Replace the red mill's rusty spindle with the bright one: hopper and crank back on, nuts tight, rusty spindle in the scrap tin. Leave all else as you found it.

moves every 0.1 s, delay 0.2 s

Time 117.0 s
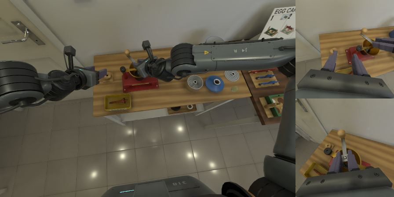C572 R489625337449564558575500566021e597554293 L449615320517572567597500476047e374543238

hold
hold
hold
hold
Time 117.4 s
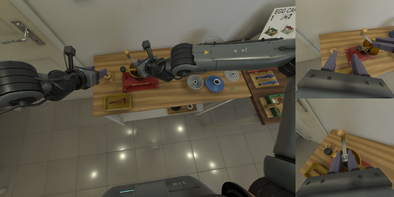C572 R489625337449564558575500566036e597554294 L449615320517572567597500476047e374543238

hold
hold
R505492495500500500519
R513476485
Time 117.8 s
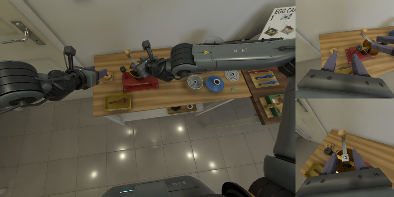C572 R489625337449564558575500566047e597555294 L449615320517572567597500476047e374543238

R521466477
R524466473
R526470471
R527472469
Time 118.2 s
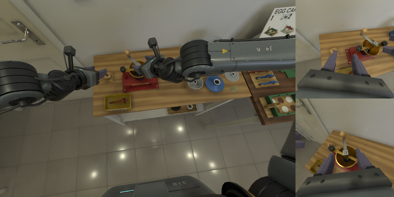C572 R497613327448563558575500566066e606547288 L449615320517572567597500476047e374543238

R521480475
R510491489
hold
hold
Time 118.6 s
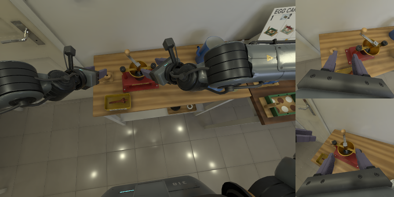C572 R505604318449563558575500566066e614543282 L449615320517572567597500476047e374543238

hold
L500500500
hold
hold
